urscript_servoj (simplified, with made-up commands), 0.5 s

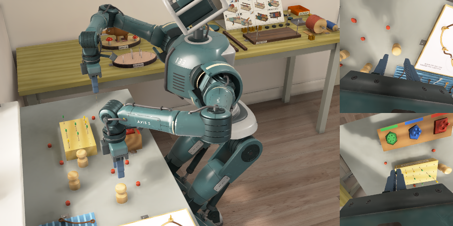R joints 111 40 -97 110 -73 91 -111, 410 -141 179, 0 0 -100, 0 100 0, 4. L joints 118 65 -115 108 102 -87 41, 426 322 131, 0 -1 -100, -2 100 -1, 44. Torso joints 253. Base. Camera 588 1346 970, -26 -81 -53, -95 33 -2
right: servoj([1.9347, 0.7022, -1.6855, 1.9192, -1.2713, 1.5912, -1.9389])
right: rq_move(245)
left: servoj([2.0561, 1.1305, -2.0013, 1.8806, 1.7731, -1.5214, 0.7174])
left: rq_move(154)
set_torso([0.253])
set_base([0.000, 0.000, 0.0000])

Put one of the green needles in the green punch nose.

right: servoj([1.9571, 0.7713, -1.6410, 2.1731, -1.2258, 1.5793, -1.7493])
right: rq_move(255)
